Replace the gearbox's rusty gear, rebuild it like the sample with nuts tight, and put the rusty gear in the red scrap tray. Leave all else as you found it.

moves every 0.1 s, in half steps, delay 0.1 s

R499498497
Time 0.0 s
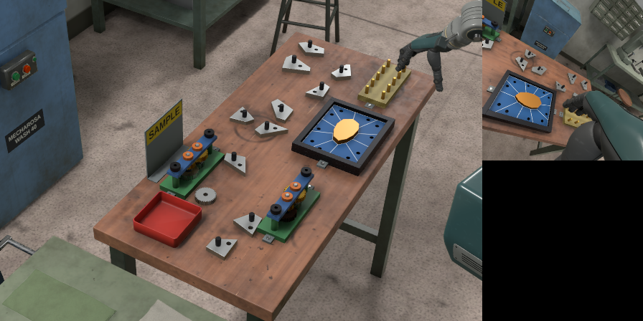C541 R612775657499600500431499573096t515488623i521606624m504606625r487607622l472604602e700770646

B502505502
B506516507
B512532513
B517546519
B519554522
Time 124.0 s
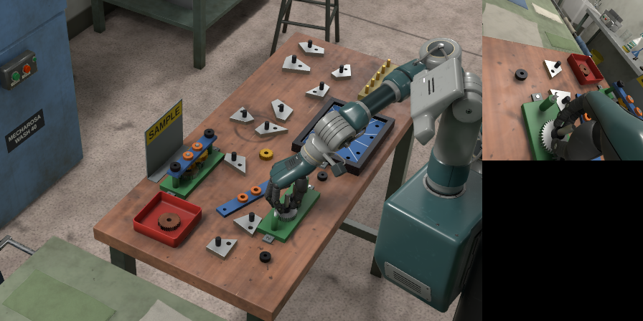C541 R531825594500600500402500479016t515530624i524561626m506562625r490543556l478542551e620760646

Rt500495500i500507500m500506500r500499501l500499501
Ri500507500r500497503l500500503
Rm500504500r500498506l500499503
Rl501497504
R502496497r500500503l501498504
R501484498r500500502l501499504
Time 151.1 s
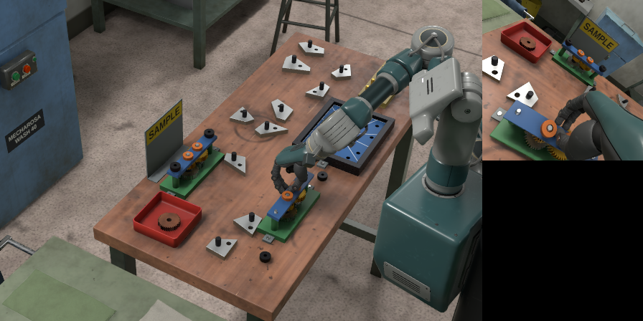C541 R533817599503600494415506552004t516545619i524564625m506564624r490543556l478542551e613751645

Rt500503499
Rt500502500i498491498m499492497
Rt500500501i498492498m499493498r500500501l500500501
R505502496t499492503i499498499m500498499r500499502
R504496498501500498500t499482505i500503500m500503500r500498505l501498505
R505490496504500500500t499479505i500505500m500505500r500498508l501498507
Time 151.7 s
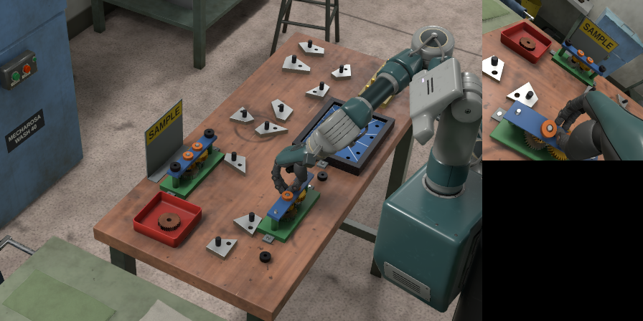C541 R533817599503600494415506552004t516545620i523564625m506564625r490543557l478542551e613751645

R503482495506500501500t499482503i500505500m500505500l501498506
R500478496507500504500t500493501i500503500m500503500r500499505l500499504
R499478497507500504500m500501500r500500502l500500502
R501480498507500504500t500501500m500499500
R500484496
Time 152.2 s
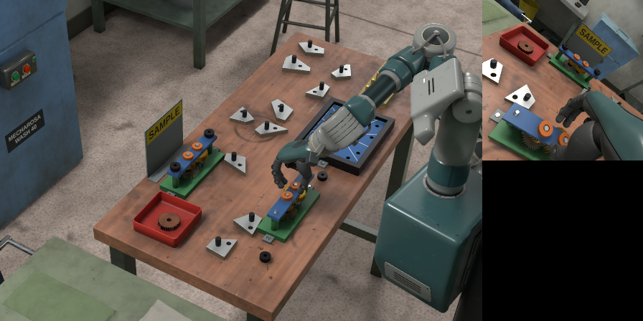C541 R533813599501600498415502552031t515523625i523570625m506570625r490540566l478539559e613749644

hold
hold
R501498498
hold
Rt500503500i500498500m500498500
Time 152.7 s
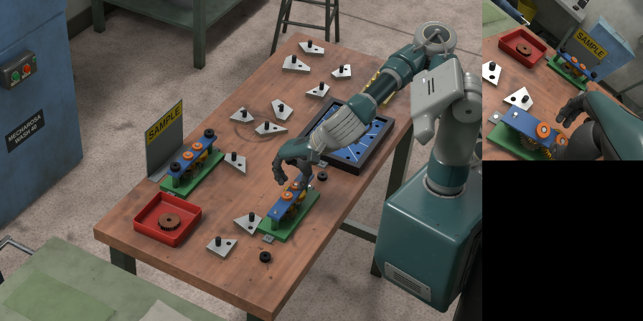C541 R533811598500600500415500552030t515524624i523570625m506569625r490541566l478539560e613748644

R503500502t500509500i500492500m500492500
R506500506t500506500i500493500m500494500
R508500507t500506498i500497499m500497499l501500499
R508500507t500501500i500498500m500499500l501500500
R508500507t500503500i500496500m500496500e520498502
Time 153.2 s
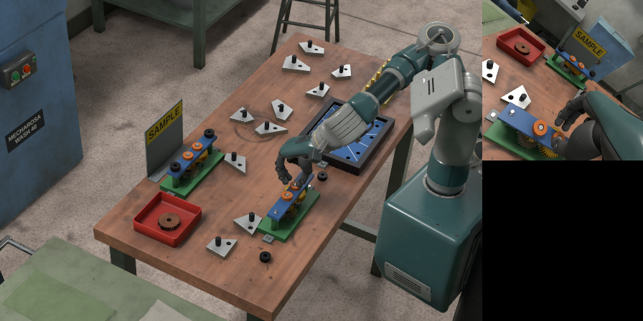C541 R534811600500600500415500552015t515533624i523563625m506563625r490541566l479539559e615748644

R509500508t500501501i500497501
R508500507t500502500i500498500m500498500
R508504507t500508498i500496499m500497499r500500499l500500499
R505510503t500502500i500498500m500499501r500499500l499500500
R503514499t500504498i500497499m500498499l500500499
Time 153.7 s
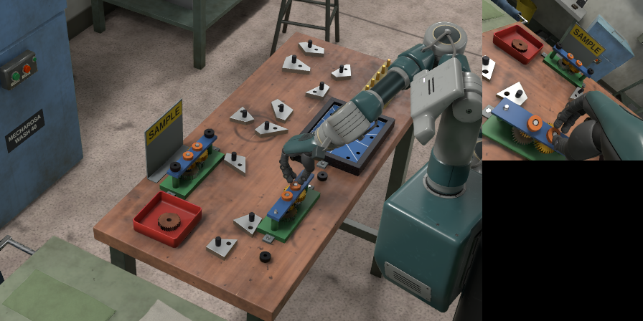C541 R536811603500600500415500552005t515538623i524558625m506558624r490541565l479539559e619748645

R500516496t501510497i499494498m500495498r500500498l500500498
R500514496t500498501i500501500m500500501r500500501l501500501
R499510497m500502501r500500501
R501506498t500496502i500501501m500501501l500500501
R502496497t500501500i500497500m500498500r500501498l500500498
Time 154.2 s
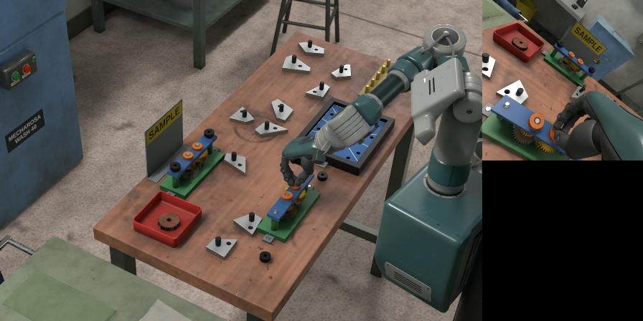C541 R536813603499600500415499552000t516542622i523557625m506556624r490540566l479539560e619750645

R500486493t500502499m500497499r500500497
R489482475t500501499i500499499m500499499r500500497l501500497
R478484458t499493502i500503501m500504501r500500502l500500502
R472494452r500500502l500500502
R477500459r500500502
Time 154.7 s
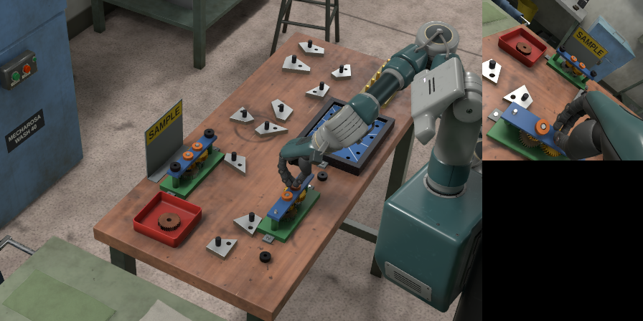C541 R534811597500600500415500552002t515539623i523556625m506556625r490540565l479539558e614748644

R487508474r500500501l500500501e469496494
R495514488e484500496
R500518496
R502516497
R502512497
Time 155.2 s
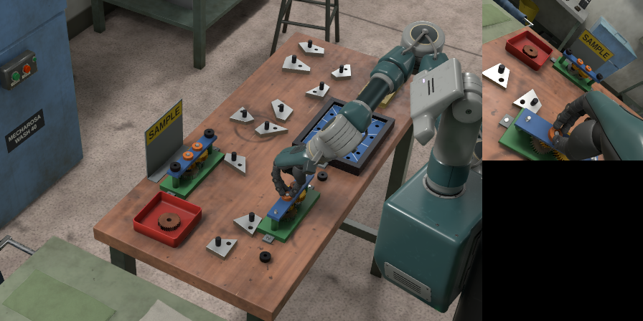C541 R531813593499600500415500552007t515536624i523557626m506558625r490540566l479539560e606747643

R502512497501500498500i501501500
hold
R502510497
Ri500502500
R502500497t501494500i500508500m500507501
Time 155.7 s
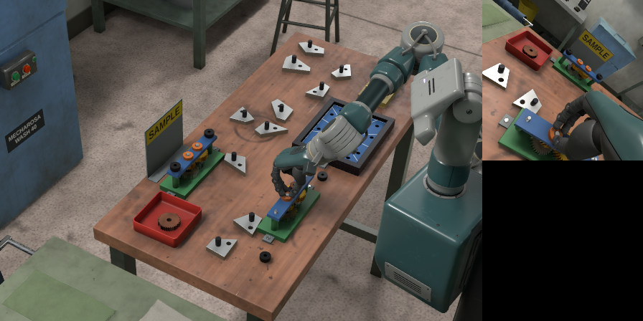C541 R531813593499600500415499552007t515536624i524557625m506558625r490540566l479539560e605747643

R501486494t501487500i501516500m500514501
R493474480500492500500t501484500i500517500m500517501
R484466452500482500500t500492500i500507500m500508500
R472472424500472500500i499500500m500501499
R462484402500466500500t499501500m500497499
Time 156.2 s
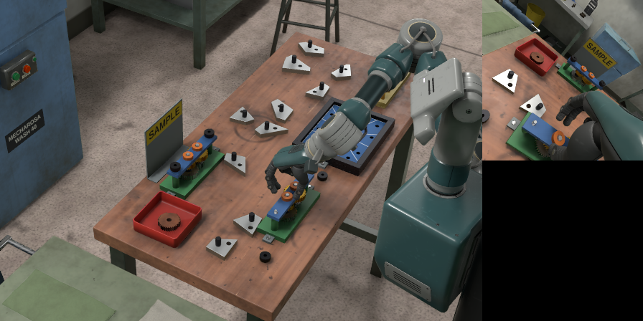C541 R529809588500600500411500545036t516522624i524573625m506573626r490540566l479539560e603745641

R458504393500462500500m500498500
R459518391499460502500t500501500e412504464
R467538408499466502500
R479560433499476502500
R488568461500486500500
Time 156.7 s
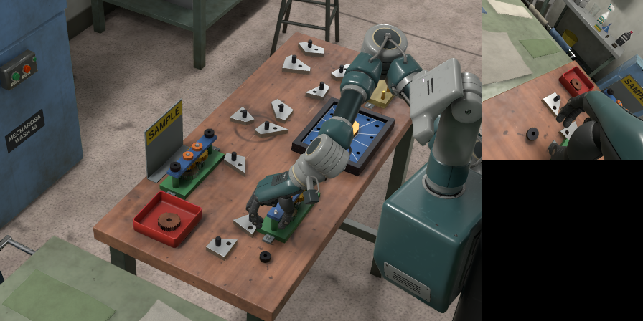C541 R519815562500600500401500515033t515523624i523571625m506571625r490540566l479539560e579746632

R495556481
R500534493
hold
hold
hold
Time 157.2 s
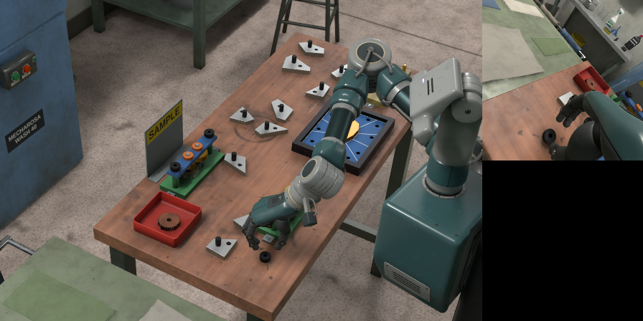C541 R518823560500600500401500512033t515523624i523571625m506571625r490540566l479539560e575752631

R499510497
R499520497
R499532497
R499536497t500502500i500499500m500497500
R499534497t500508500i500493500m500495500
R501526498t500510500i500490500m500495500
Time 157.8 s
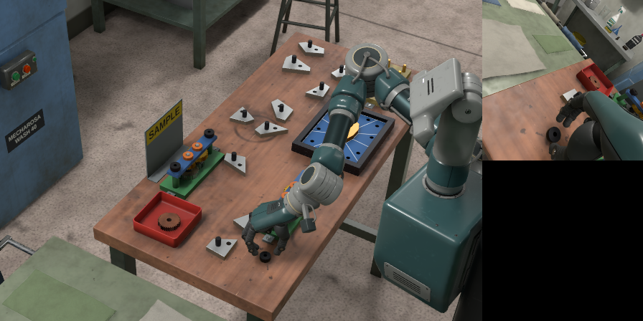C541 R518828560500600500401500512032t515523624i523571625m506570625r490540566l479539560e574756631

R501514498t500504500i500496500m500495500
Rt500498500i500501500m500495500
Rt501504499i500498500m500498499
Rt501514496i499493498m500496497r500500498l500500498
Rt502522493i499490497m500493496r500500497l501500497
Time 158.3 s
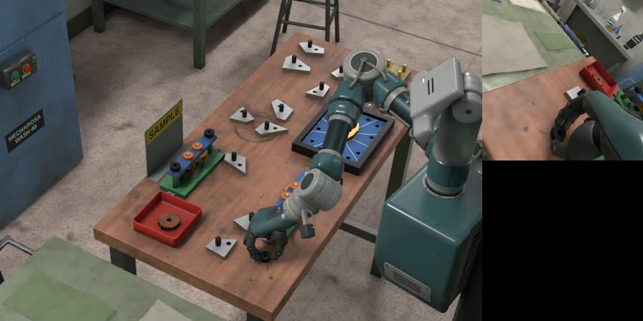C541 R518832560500600500401500512021t515528624i524565625m506564626r490540566l479539560e574759631

Rt502521493i499490497m500491497r500500497
Rt501514496i499493498m500494498r500500497l501501497
R502494497r500500497
R499482497t502515496i498492498m499493498r500500497l500500498
R499462497t502514496i499493498m499494498r500500497l500500498
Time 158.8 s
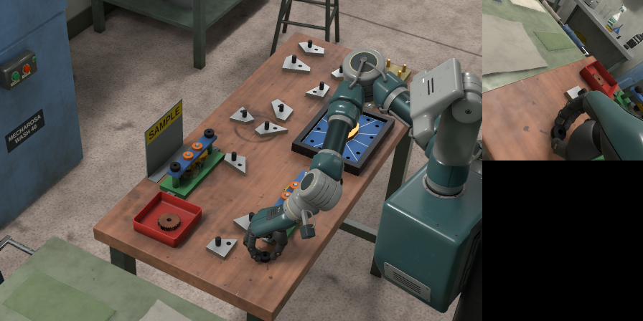C541 R518832560500600500401500512018t515531624i524564625m506564625r490540562l479540555e574758631

R499440497m500494498l500500498
R501418503500496500500t502513496r500501497l500501498
R503402511500492500500l500501498
R508410534499480502500t502514496i498492498
R520436566500464500500t502517495i498491497m499492497r499501499l500501499
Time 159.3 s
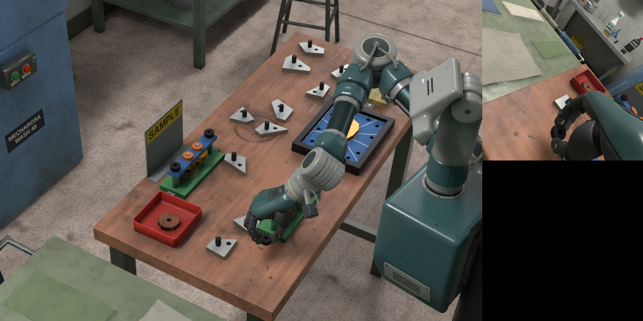C541 R518816561500600500400500510018t515531624i524564625m506564625r490541558l479541552e579747632

R525468586500452500500t502519494i498490497l500501499
R526492588499452502500t502519493i499489496m500491496r500501499
R518512565499462502500r500502499e590522528
R510524535500478500500
R504524509
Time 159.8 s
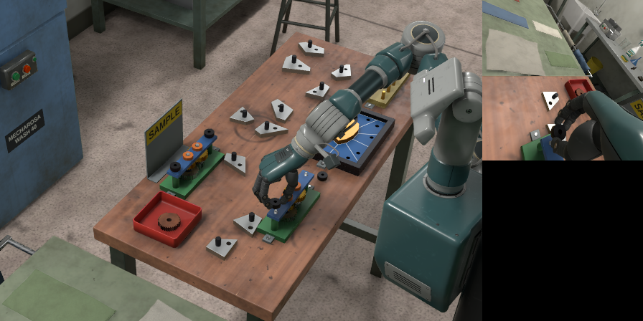C541 R524808580500600500403499476018t515531624i524564625m506564625r490542556l478542551e607747643

Rt501513496i498493498m499495498
hold
hold
R501506498m500494498
R500514500
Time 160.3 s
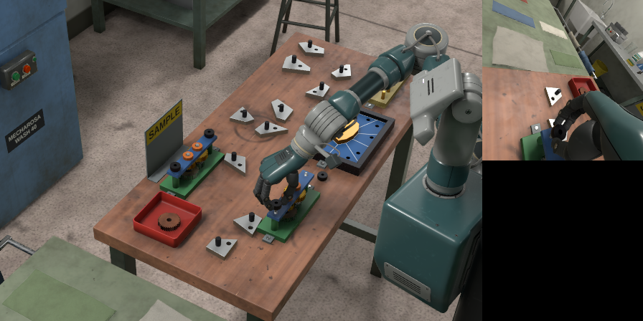C541 R524811581500600500404500472018t515531624i524564625m506564625r490543556l478542551e608749643

R500518500
R499514497
R500508496
R499504497t501515496i499491498m500494498
R499504497500498500500t502518494i498490497m500493497
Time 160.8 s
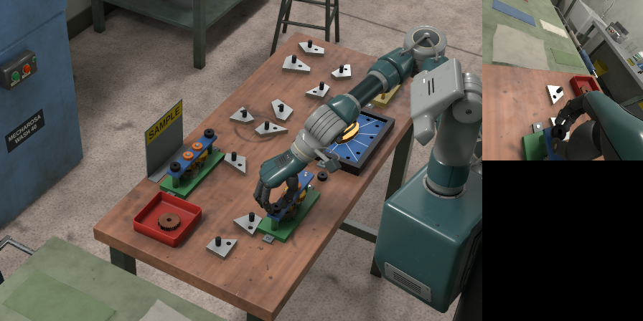C541 R524814582500600500404500472018t515531624i524564625m506564625r490543556l478542551e608751644

Rt502520493i498489496m500492497
R501504498500500500500i498490497
R501504498501518498500m500493498
R499504497501546498500
R500504496501574498500
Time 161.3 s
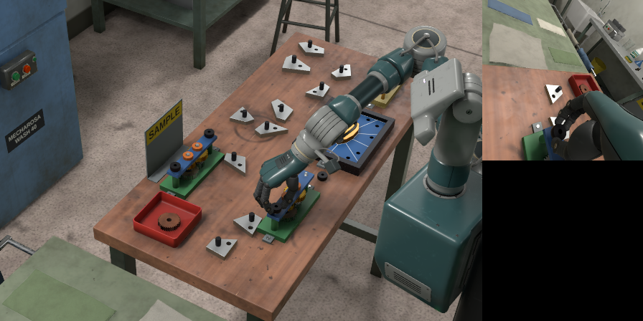C541 R524814582500600500402500479017t515531624i524564625m506564625r490543556l478542551e608751644

R499504497501598498500e428506482
R498504496502612497500
R498504496502618497500
R498504496504620498500
R499504497504622498500e387478431
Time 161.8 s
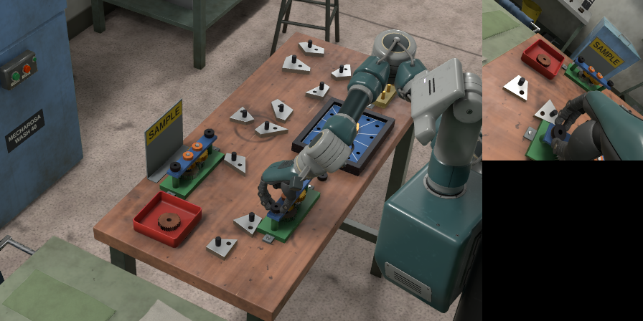C541 R524814581500600499421500561017t515531624i524563625m506563625r490543556l478542551e589750638

R499504497502622497500e402440417
R499502497502622497500e422422411
R501502498502622497500e437440420
R501504498502622497500e452466436
R501504498502622497500
